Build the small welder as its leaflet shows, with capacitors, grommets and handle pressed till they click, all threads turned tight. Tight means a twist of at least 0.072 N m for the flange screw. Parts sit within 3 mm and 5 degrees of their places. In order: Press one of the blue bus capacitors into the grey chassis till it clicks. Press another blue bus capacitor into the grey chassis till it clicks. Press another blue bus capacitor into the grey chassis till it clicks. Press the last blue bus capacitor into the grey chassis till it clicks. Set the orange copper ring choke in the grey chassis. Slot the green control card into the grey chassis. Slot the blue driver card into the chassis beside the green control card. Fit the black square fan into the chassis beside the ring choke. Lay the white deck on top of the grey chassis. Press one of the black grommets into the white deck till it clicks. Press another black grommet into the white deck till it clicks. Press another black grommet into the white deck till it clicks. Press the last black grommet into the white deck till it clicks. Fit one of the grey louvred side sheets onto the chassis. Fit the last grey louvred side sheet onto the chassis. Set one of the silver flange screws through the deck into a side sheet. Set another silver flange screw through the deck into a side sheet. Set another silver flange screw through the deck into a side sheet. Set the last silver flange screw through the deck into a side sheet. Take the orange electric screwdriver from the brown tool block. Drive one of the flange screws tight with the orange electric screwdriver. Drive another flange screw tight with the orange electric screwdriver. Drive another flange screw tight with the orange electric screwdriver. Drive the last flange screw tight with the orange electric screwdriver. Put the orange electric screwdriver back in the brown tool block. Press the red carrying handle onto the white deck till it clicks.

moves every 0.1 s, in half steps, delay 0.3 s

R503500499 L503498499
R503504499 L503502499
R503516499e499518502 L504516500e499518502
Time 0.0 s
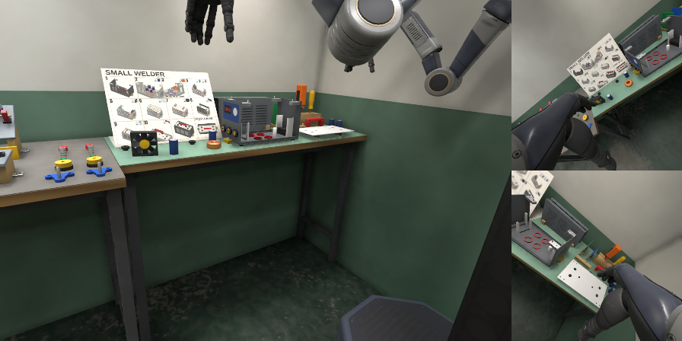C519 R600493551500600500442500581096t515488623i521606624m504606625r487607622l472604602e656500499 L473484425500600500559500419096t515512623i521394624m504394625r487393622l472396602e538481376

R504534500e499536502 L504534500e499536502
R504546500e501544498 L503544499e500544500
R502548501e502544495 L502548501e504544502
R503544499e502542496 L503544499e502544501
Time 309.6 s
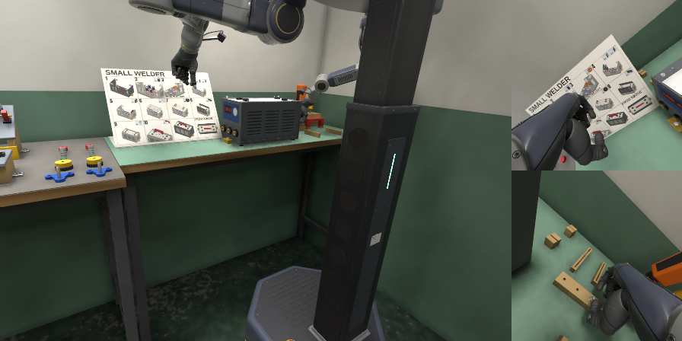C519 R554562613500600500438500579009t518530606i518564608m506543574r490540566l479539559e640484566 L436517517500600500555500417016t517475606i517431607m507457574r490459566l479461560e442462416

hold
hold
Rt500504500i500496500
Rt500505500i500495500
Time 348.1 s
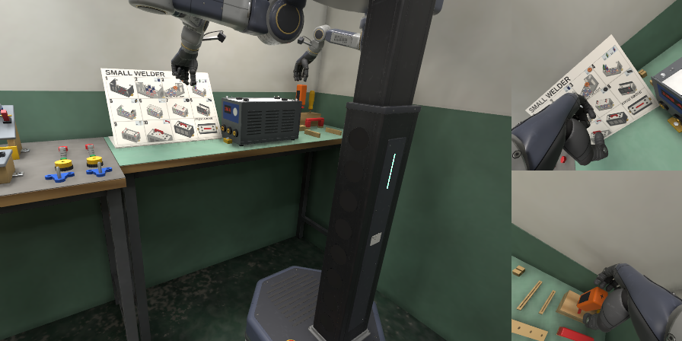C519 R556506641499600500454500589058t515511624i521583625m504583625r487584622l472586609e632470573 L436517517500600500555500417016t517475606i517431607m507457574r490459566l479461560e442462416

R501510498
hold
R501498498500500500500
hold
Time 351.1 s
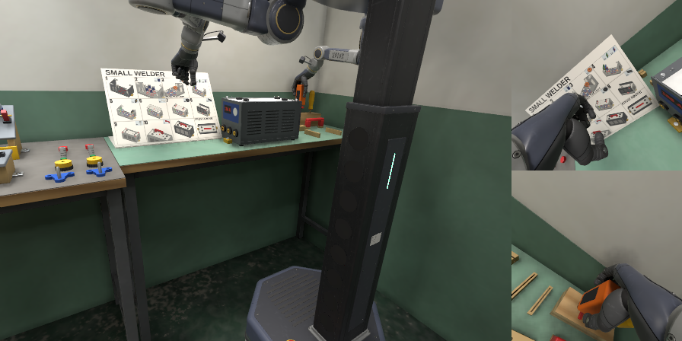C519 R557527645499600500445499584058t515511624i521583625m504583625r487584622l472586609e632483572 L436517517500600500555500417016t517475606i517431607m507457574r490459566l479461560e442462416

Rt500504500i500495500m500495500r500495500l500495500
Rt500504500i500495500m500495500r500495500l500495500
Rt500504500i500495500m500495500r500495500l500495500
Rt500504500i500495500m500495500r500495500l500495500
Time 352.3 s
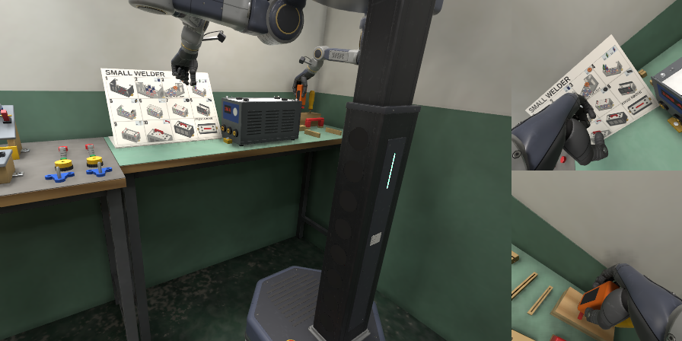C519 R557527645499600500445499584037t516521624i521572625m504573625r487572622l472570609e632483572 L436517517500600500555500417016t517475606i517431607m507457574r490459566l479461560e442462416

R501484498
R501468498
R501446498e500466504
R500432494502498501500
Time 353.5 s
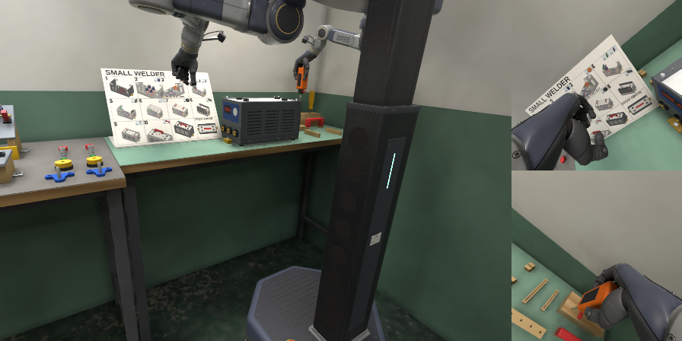C519 R554502630499600501438499578036t516521624i522572625m504572625r487571622l472569609e638470570 L436517517500600500555500417016t517475606i517431607m507457574r490459566l479461560e442462416

R481458402498484499500e507478494
R481456402498484499500e503478497
R482456405498484499500e501474498
R482456405497484501500e496470499
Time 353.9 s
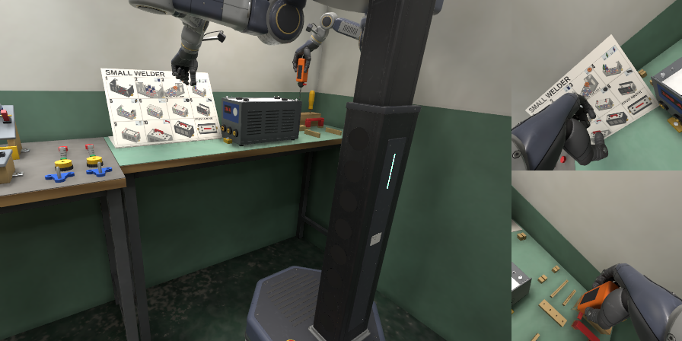C519 R551493608499600501429499570036t516521624i522572625m504572625r487572622l472569609e641466567 L436517517500600500555500417016t517475606i517431607m507457574r490459566l479461560e442462416

R481456402497484501500
R481456402500484500500e480486513
R481456402500484500500e458504529
R482458405498484499500e445510536
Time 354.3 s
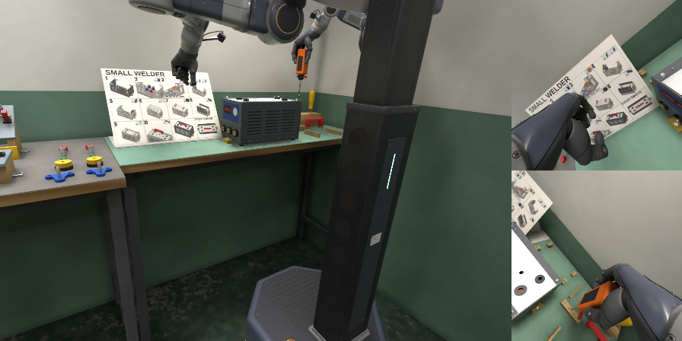C519 R546484587499600500421499561036t516521624i522572625m504572625r487572622l472569609e641460566 L436517517500600500555500417016t517475606i517431607m507457574r490459566l479461560e442462416

R483460409498484499500e430512541
R484464416498486499500e432502535
R488482444498490499500e456494519
R496502473e482502508
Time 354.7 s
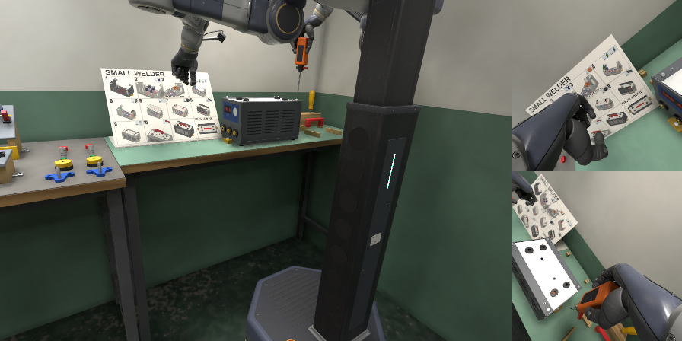C519 R542475566500600500414500551036t516521624i522572625m504572625r487572622l472569609e630461573 L436517517500600500555500417016t517475606i517431607m507457574r490459566l479461560e442462416

R502506490500498500500e495504502
R501504496
hold
hold
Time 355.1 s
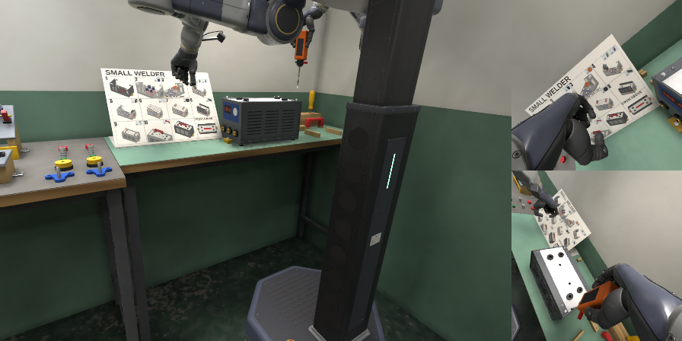C519 R540473556500600500411500546036t516521624i522572625m504572625r487572622l472569609e624461576 L436517517500600500555500417016t517475606i517431607m507457574r490459566l479461560e442462416

hold
hold
hold
hold
Rt499533489r501495499
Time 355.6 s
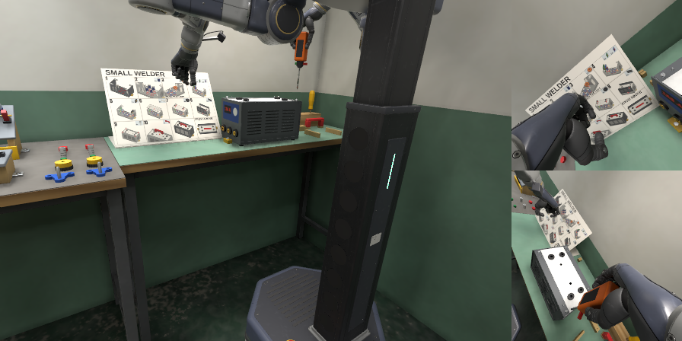C519 R540474556500600500411500545036t516521624i522572625m504572625r487572622l472569609e624461576 L436517517500600500555500417016t517475606i517431607m507457574r490459566l479461560e442462416

R503498499
hold
R503498497
hold
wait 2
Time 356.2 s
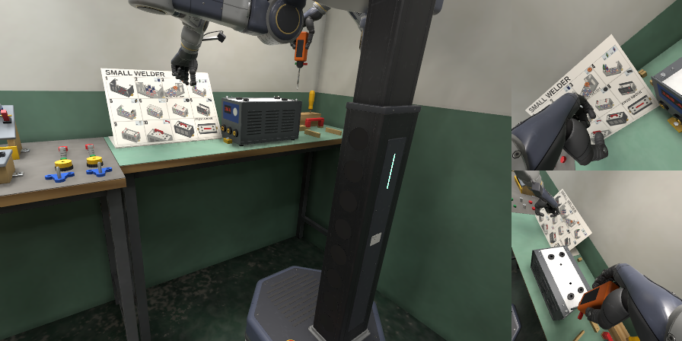C519 R540474556500600500411500545036t515521624i522572625m504572625r487572622l472569609e625461576 L436517517500600500555500417016t517475606i517431607m507457574r490459566l479461560e442462416

R501504498501500498500
R500512496
R500518496501500498500
R501522496
R503522497
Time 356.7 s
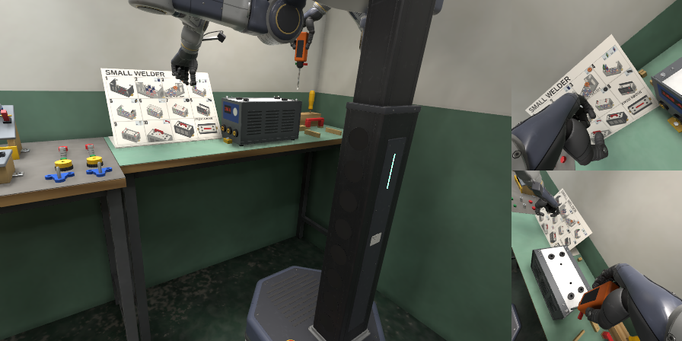C519 R540475556501600500411501545036t515521624i522572625m504572625r487572622l472569609e624461576 L436517517500600500555500417016t517475606i517431607m507457574r490459566l479461560e442462416

R503520499
R503514499
R503508499
R503506499t501533489r501494498
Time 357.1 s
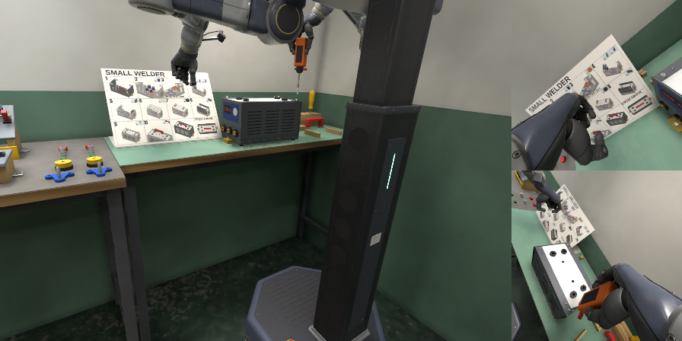C519 R540480555502600500411501545036t515521624i522572625m504572625r487572622l472569609e625465576 L436517517500600500555500417016t517475606i517431607m507457574r490459566l479461560e442462416

R503504499
R501504498500502500500
R501504498
R503504497
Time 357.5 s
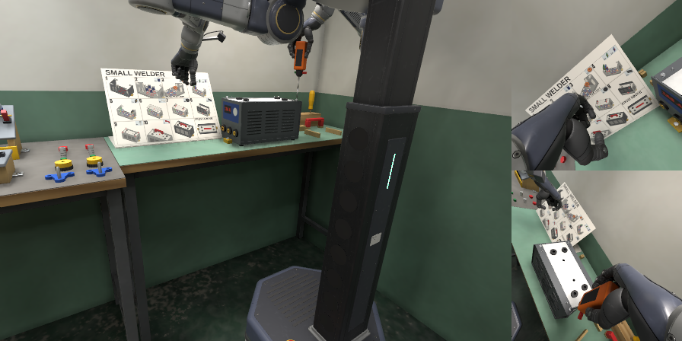C519 R540483556502600500411501545036t515521624i522572625m504572625r488572622l472569609e626466576 L436517517500600500555500417016t517475606i517431607m507457574r490459566l479461560e442462416

R503502497
R503504497
R503506499
R503506499
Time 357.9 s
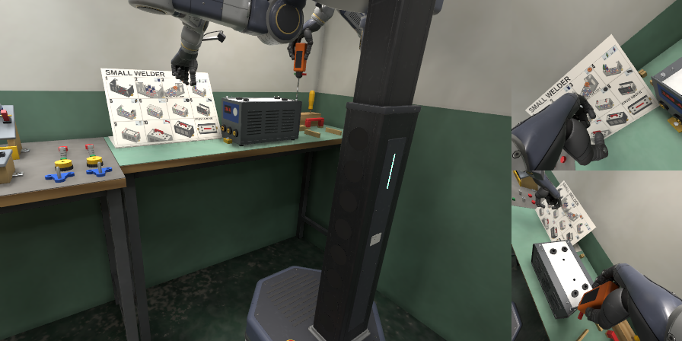C519 R540484556501600500411501546036t515521624i522572625m504572625r488572621l472569609e626467576 L436517517500600500555500417016t517475606i517431607m507457574r490459566l479461560e442462416

R503508499t502533489r500495499
hold
R504508500
hold
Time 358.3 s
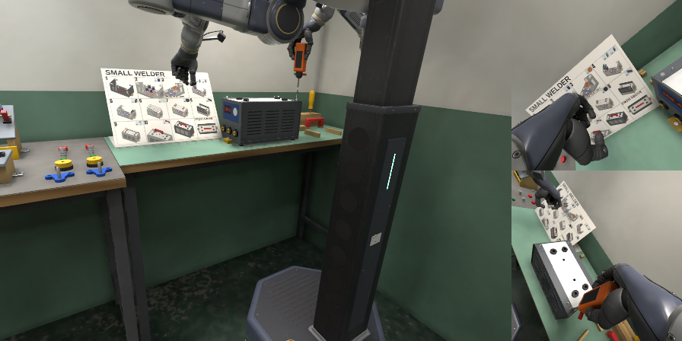C519 R540484555501600500411501546036t515521624i522572625m504572625r488572621l472569609e626467576 L436517517500600500555500417016t517475606i517431607m507457574r490459566l479461560e442462416

hold
hold
hold
hold
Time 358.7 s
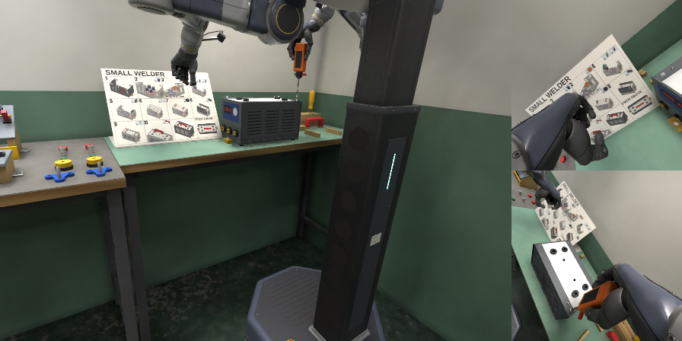C519 R540484555501600500411501546036t515521624i522572625m504572625r487572621l472569609e626467576 L436517517500600500555500417016t517475606i517431607m507457574r490459566l479461560e442462416

hold
hold
hold
hold
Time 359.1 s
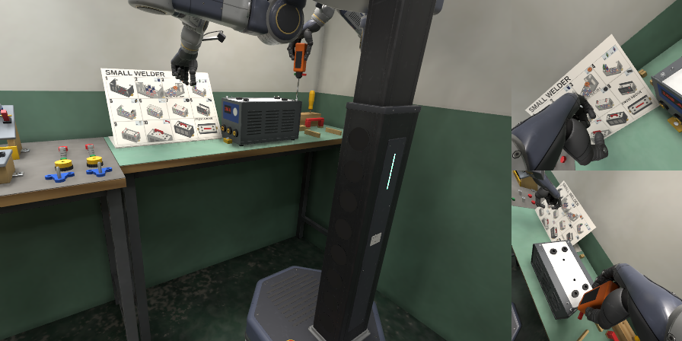C519 R540484555501600500411501546036t515521624i522572625m504572625r487572621l472569609e626467576 L436517517500600500555500417016t517475606i517431607m507457574r490459566l479461560e442462416

hold
hold
hold
hold
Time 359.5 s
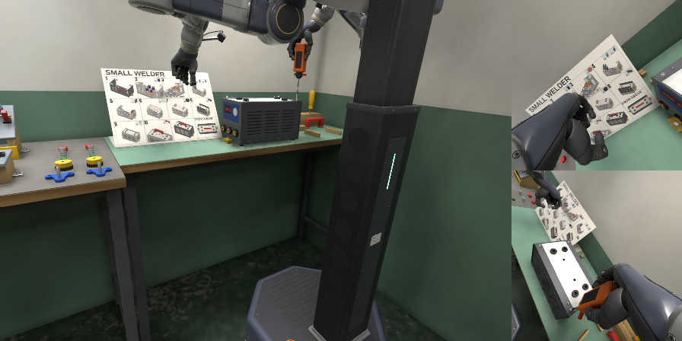C519 R540485555501600500411501546036t515521624i522572625m504572625r487572621l472569609e626468576 L436517517500600500555500417016t517475606i517431607m507457574r490459566l479461560e442462416

hold
hold
hold
hold
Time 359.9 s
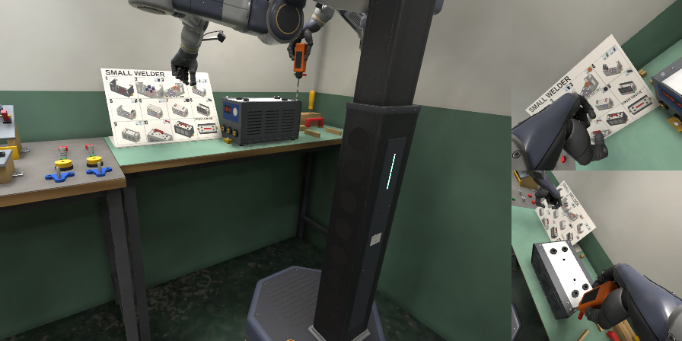C519 R540485555501600500411501546036t515521624i522572625m504572625r487572621l472569609e626468576 L436517517500600500555500417016t517475606i517431607m507457574r490459566l479461560e442462416

hold
hold
hold
hold
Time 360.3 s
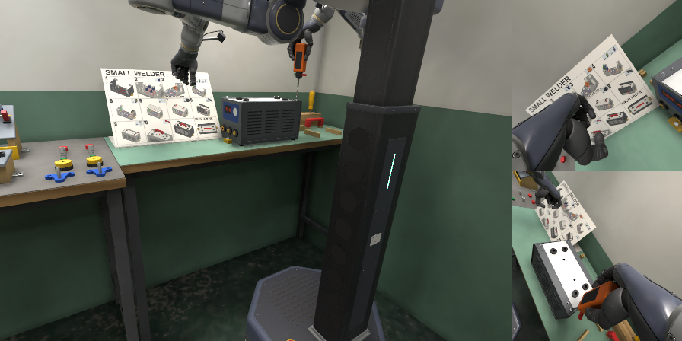C519 R540485555501600500411501546036t515521624i522572625m504572625r487572621l472569609e626468576 L436517517500600500555500417016t517475606i517431607m507457574r490459566l479461560e442462416

hold
hold
R503506499
hold
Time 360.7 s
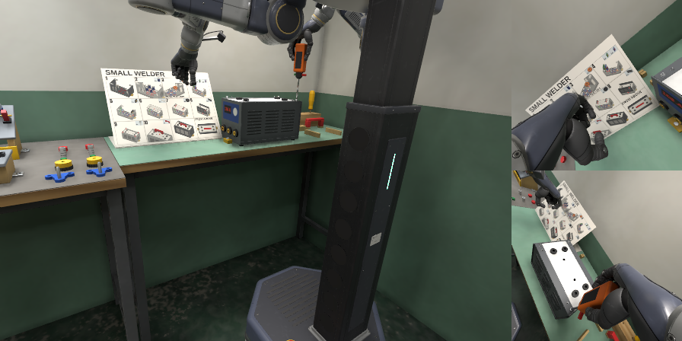C519 R540485555501600500411501546036t515521624i522572625m504572625r487572621l472569609e626468576 L436517517500600500555500417016t517475606i517431607m507457574r490459566l479461560e442462416

hold
hold
hold
R504506500500502500500
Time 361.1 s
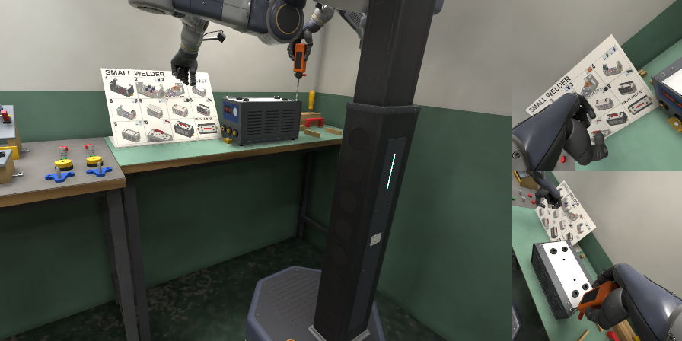C519 R540485555501600500411501546036t515521624i522572625m504572625r487572621l472569609e626468576 L436517517500600500555500417016t517475606i517431607m507457574r490459566l479461560e442462416

hold
hold
hold
hold
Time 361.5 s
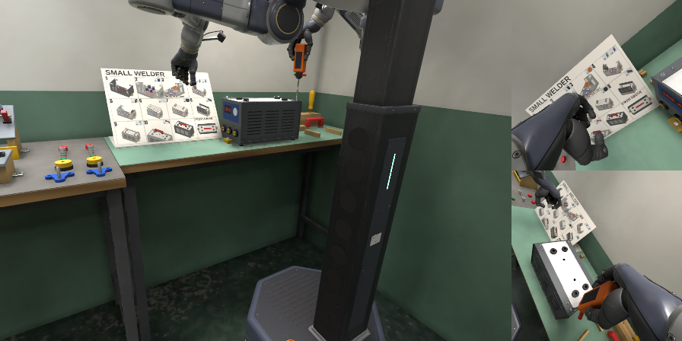C519 R540485555501600500412501547036t515521624i522572625m504572625r487572621l472569609e626468576 L436517517500600500555500417016t517475606i517431607m507457574r490459566l479461560e442462416

hold
hold
hold
hold
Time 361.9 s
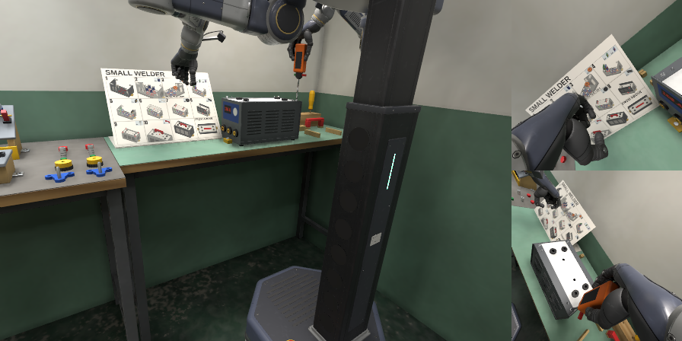C519 R540485555501600500412501547036t515521624i522572625m504572625r487572621l472569609e626468576 L436517517500600500555500417016t517475606i517431607m507457574r490459566l479461560e442462416

hold
R503506499
hold
hold
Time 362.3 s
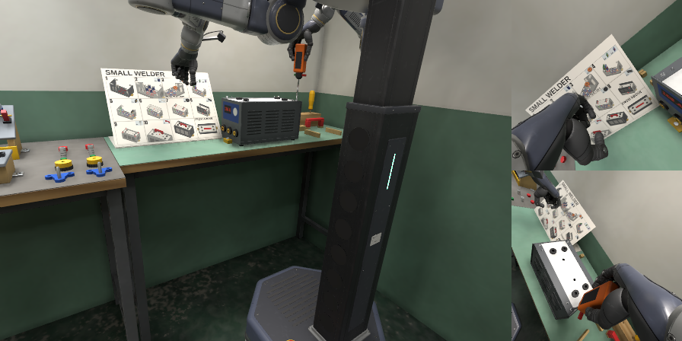C519 R540485555501600500412501547036t515521624i522572625m504572625r487572621l472569609e626468576 L436517517500600500555500417016t517475606i517431607m507457574r490459566l479461560e442462416

hold
R503498499500500500500
hold
hold
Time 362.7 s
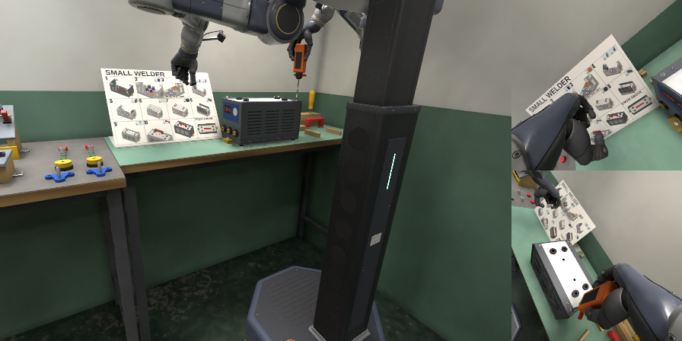C519 R540485555501600500412501547036t515521624i522572625m504572625r487572621l472569609e626468576 L436517517500600500555500417016t517475606i517431607m507457574r490459566l479461560e442462416

R503498499
hold
R503500499502504501500
R503502499502508501500
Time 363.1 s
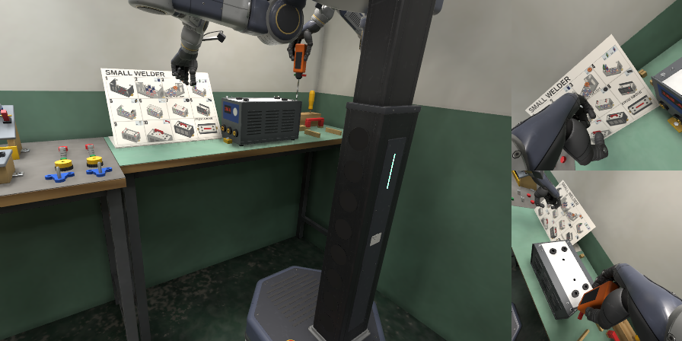C519 R540485556501600500412501547036t515521624i522572625m504572625r487572621l472569609e626468576 L436517517500600500555500417016t517475606i517431607m507457574r490459566l479461560e442462416

R503504499501508498500
R503506499
R503508499500502500500
hold
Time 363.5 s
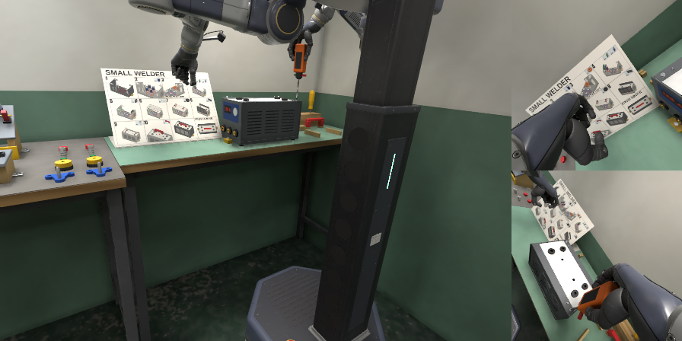C519 R540485556501600500414500550036t515521624i522572625m504572625r487572621l472569609e625466576 L436517517500600500555500417016t517475606i517431607m507457574r490459566l479461560e442462416

hold
hold
hold
R503508499501500498500
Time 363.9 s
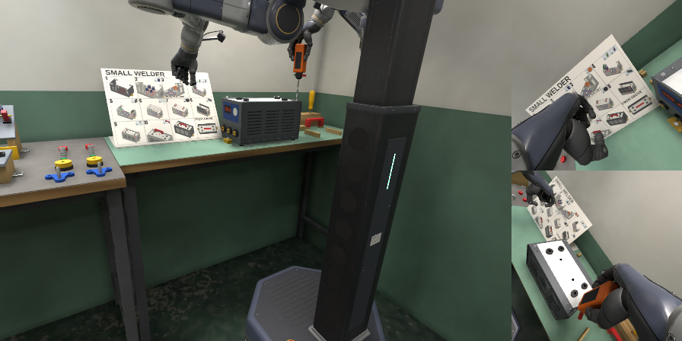C519 R540485556501600500414500552036t515521624i522572625m504572625r487572621l472569609e625466576 L436517517500600500555500417016t517475606i517431607m507457574r490459566l479461560e442462416

hold
hold
R503498499500500500500
hold
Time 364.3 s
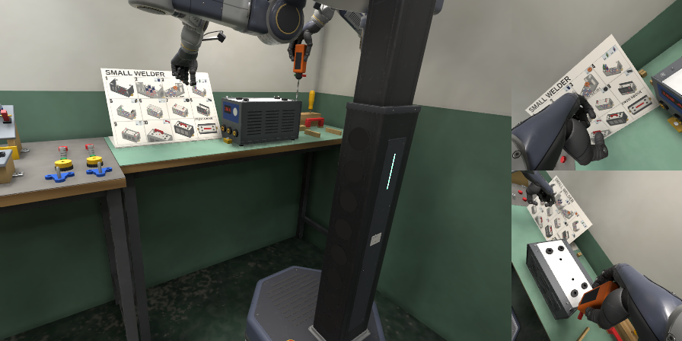C519 R540485556501600501414501552036t515521624i522572625m504572625r487572622l472569609e625466576 L436517517500600500555500417016t517475606i517431607m507457574r490459566l479461560e442462416

hold
hold
hold
hold
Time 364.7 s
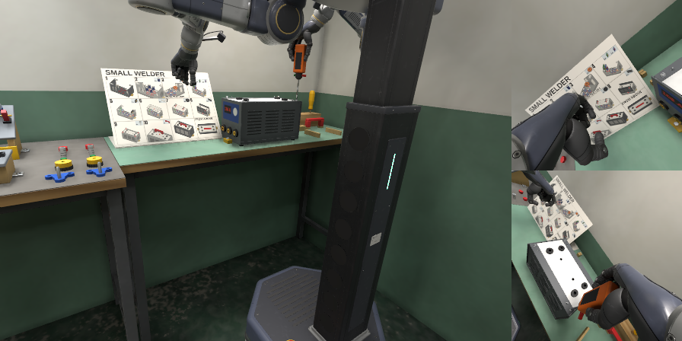C519 R539485556501600501414501551036t514521624i522571625m504572625r487573622l472569609e625466576 L436517517500600500555500417016t517475606i517431607m507457574r490459566l479461560e442462416

R503500499500506500500t504534489i498482495
R503502499500512500500
R503504499
hold
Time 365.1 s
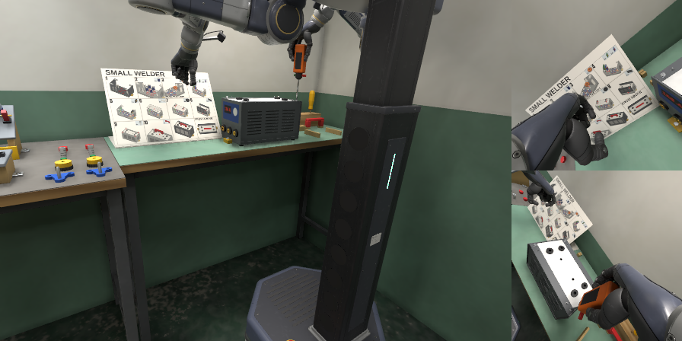C519 R540485556501600500415501553036t513521624i521571625m504572626r487573622l472569609e625466576 L436517517500600500555500417016t517475606i517431607m507457574r490459566l479461560e442462416

R504506500500502500500
Rt505533489
hold
R503506499
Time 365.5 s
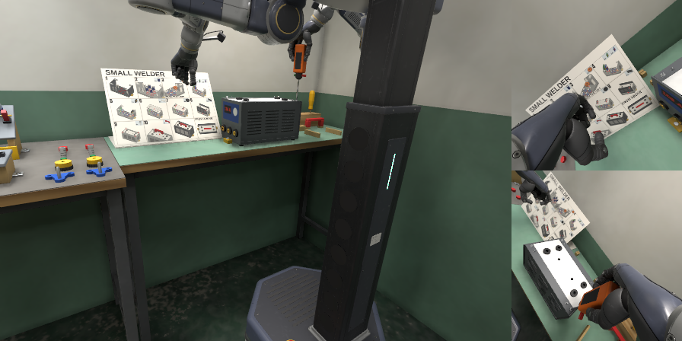C519 R539485556501600500417501555036t514521624i520572625m504572625r487573622l472569609e625465576 L436517517500600500555500417016t517475606i517431607m507457574r490459566l479461560e442462416

hold
hold
R503498499500500500500t507534488r500494499
hold
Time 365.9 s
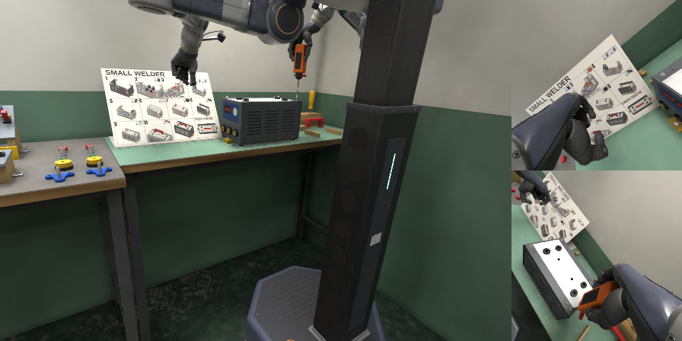C519 R539485555501600501417501555036t513521624i520571625m504572625r487573622l472569609e625465576 L436517517500600500555500417016t517475606i517431607m507457574r490459566l479461560e442462416

Rt513535489i500485496r500493498
hold
Rt518536488i499487496m500490497
hold
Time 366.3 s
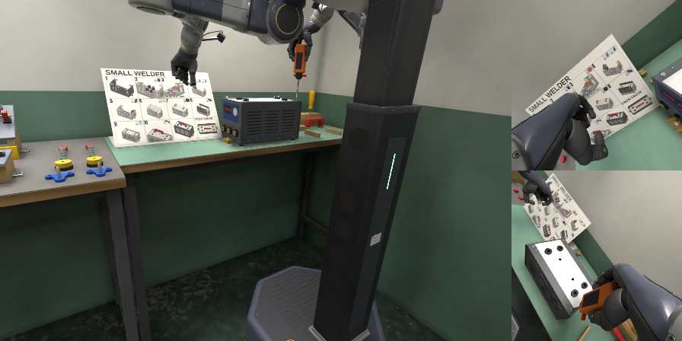C519 R539485555501600500416501554036t506519623i520568625m505572625r488576622l472569609e624465576 L436517517500600500555500417016t517475606i517431607m507457574r490459566l479461560e442462416

Rt518537488r499493499
R503498499
Rt510534488i499482495r500495499
hold
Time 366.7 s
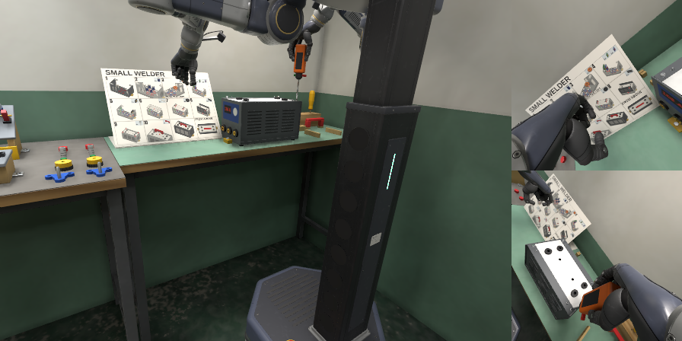C519 R539485556501600500416501554037t513520624i521571625m505573625r488574621l472569609e625465576 L436517517500600500555500417016t517475606i517431607m507457574r490459566l479461560e442462416

R501498496500498500500t507533489i499480495m500489497r500495499
R504498495500484500500
R506496496500474500500
R506490496500480500500t504533489
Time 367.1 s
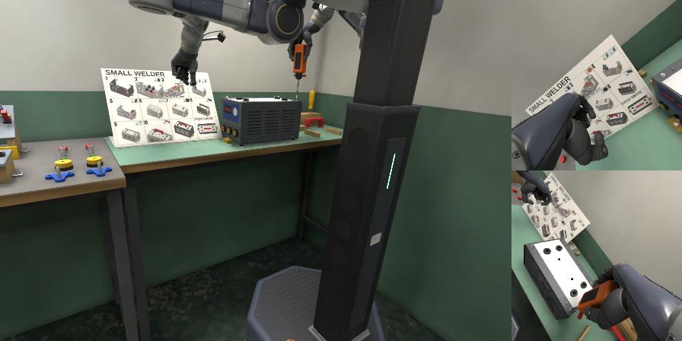C519 R540485556501600500416501554036t517521624i520572625m505573625r487573621l472569609e625465576 L436517517500600500555500417016t517475606i517431607m507457574r490459566l479461560e442462416

R503484497500496500500
R499474497500512500500t499532489i501478494r500497500
R494472504500520500500
R485474522500520500500t496532489
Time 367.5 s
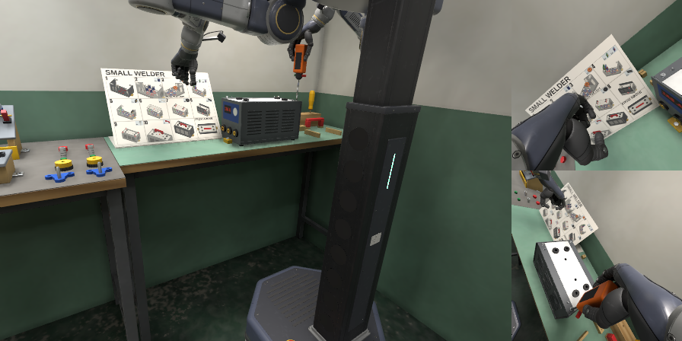C519 R540485556501600501409501542035t522522624i519573626m504571625r487569621l472569609e626469576 L436517517500600500555500417016t517475606i517431607m507457574r490459566l479461560e442462416

R473478545500512500500e483478504
R459488570500502500500e480496507
R449494583499494502500t496532489r501496499e472512510
R449498585499492502500e470516511
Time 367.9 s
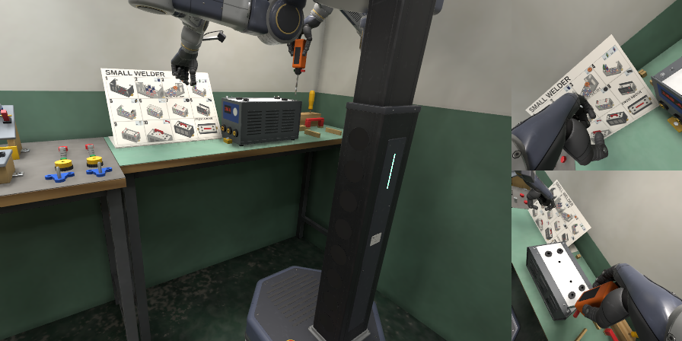C519 R537479559501600500415501553035t521522624i521573626m504571626r487569621l472569609e622462577 L436517517500600500555500417016t517475606i517431607m507457574r490459566l479461560e442462416

R457500575500492500500e470510510
R470504553502494501500t496532489e478508506
R482508529501496503500
R494510510
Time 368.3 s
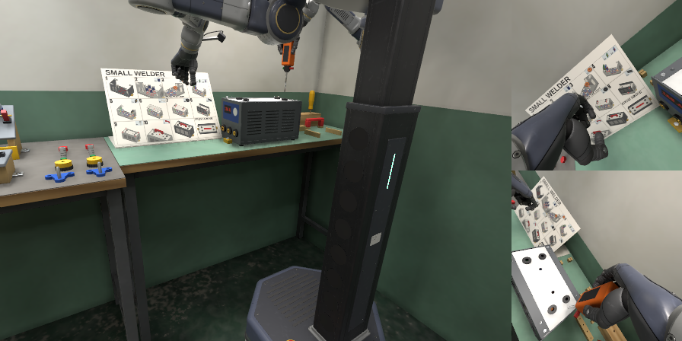C519 R526479577501600499413502550036t520522624i521573626m504572626r487569621l472569609e616464579 L436517517500600500555500417016t517475606i517431607m507457574r490459566l479461560e442462416

R500508500t496532489i499479494r501496499
R503504497
R503502497
hold
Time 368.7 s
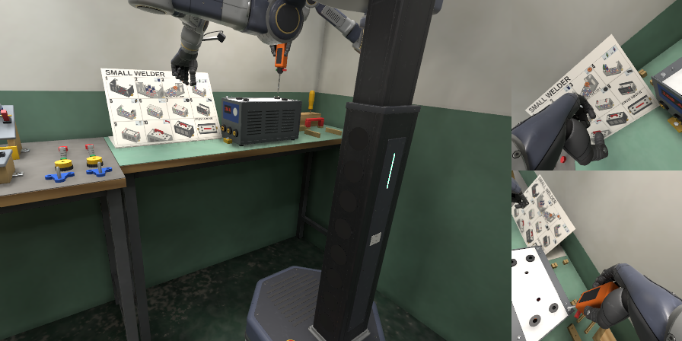C519 R523481583500600498412501547036t518522624i521573626m504572626r487570621l472569609e614467579 L436517517500600500555500417016t517475606i517431607m507457574r490459566l479461560e442462416

hold
hold
hold
hold
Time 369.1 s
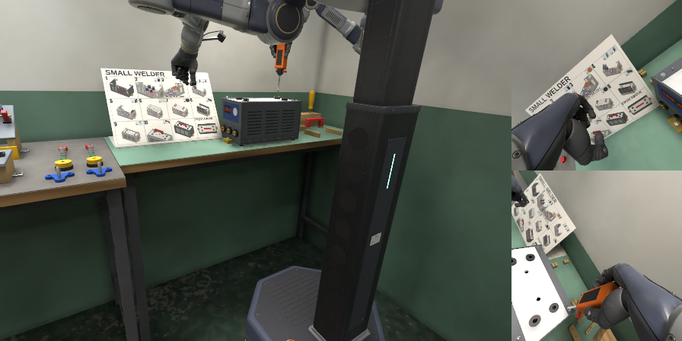C519 R523482583500600499412501547036t516521624i520572625m504572626r488571621l472569609e615467579 L436517517500600500555500417016t517475606i517431607m507457574r490459566l479461560e442462416

R500498496509500495500
R496500494514500491500t497533489i500480495r500496499
R498500495511500494500
R501502496
R503504499
R503504499
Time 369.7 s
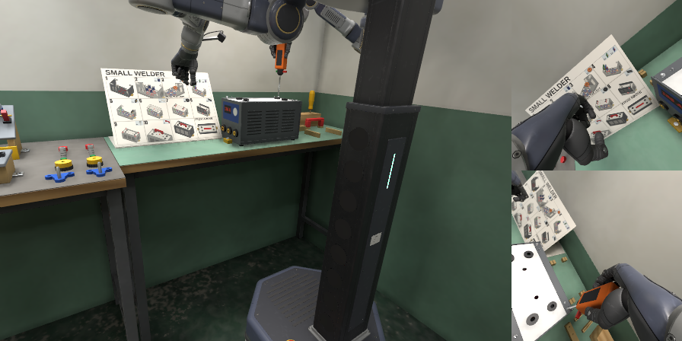C519 R522482583504600505412501547036t515521624i520572625m504572626r487572622l472569609e613465580 L436517517500600500555500417016t517475606i517431607m507457574r490459566l479461560e442462416

R503504499
R503502497
R503502497t501533489i500482495
R503504499
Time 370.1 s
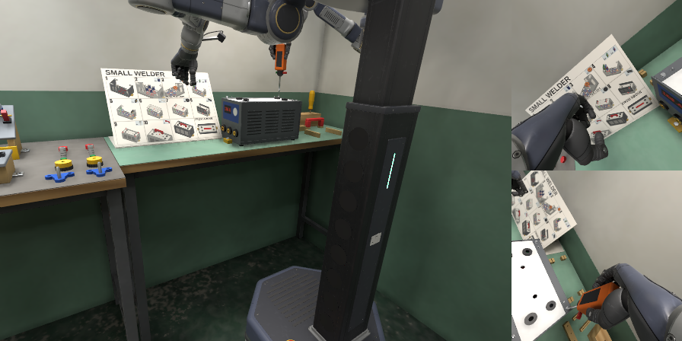C519 R522484583505600506412501548036t513521624i521571625m504572626r487573622l472569609e613466580 L436517517500600500555500417016t517475606i517431607m507457574r490459566l479461560e442462416

R503506499
hold
R503506499
Rt502533489m500489496
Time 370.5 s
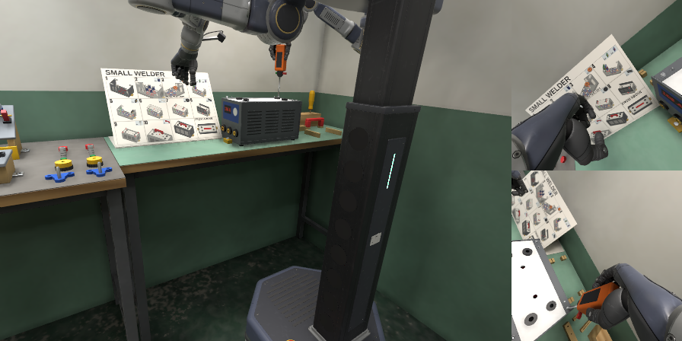C519 R522484583504600506412501548036t513521624i521571625m504572626r487573622l472569609e613466580 L436517517500600500555500417016t517475606i517431607m507457574r490459566l479461560e442462416

hold
hold
hold
hold
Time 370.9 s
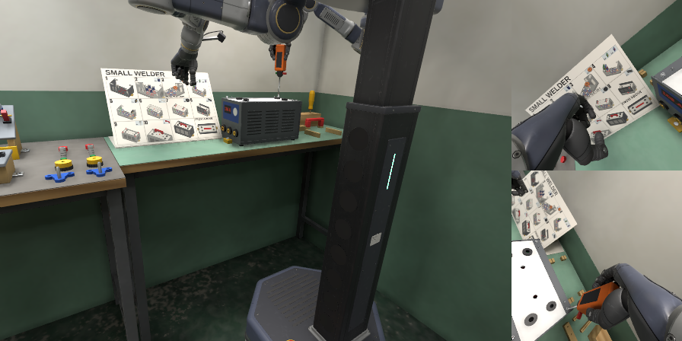C519 R522484582504600506412501548036t513521624i521571625m504572626r487572621l472569609e613466580 L436517517500600500555500417016t517475606i517431607m507457574r490459566l479461560e442462416

Rt503533489r500495499
hold
hold
hold
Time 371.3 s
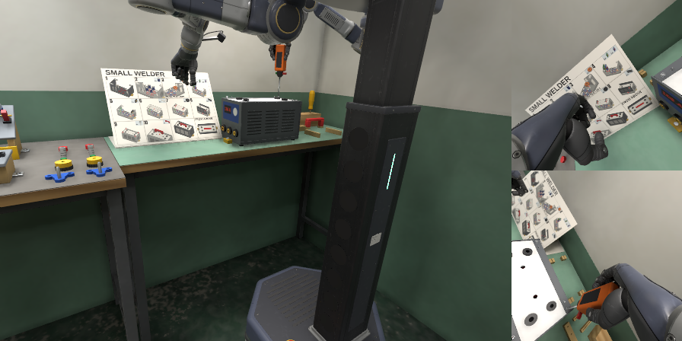C519 R522484582504600506412501548036t514521624i521571625m504572626r487572621l472569609e613466580 L436517517500600500555500417016t517475606i517431607m507457574r490459566l479461560e442462416

hold
hold
hold
hold
